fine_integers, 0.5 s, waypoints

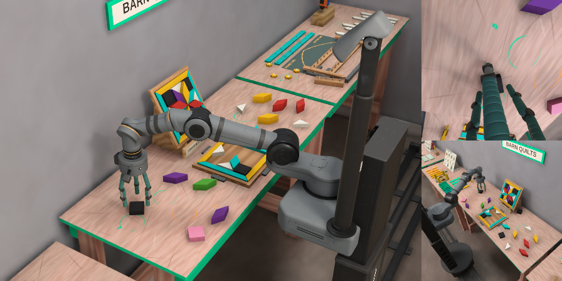R 678 240 38, 0 0 -100, -41 -91 0, 78. Base. Camera -412 1478 1377, 44 -71 -55, -85 -53 0
67777,24015,3759,-30700,6534,31,7808,0,0,0

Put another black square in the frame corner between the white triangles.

67780,23950,2909,-30693,6535,16,5810,4,-11,0
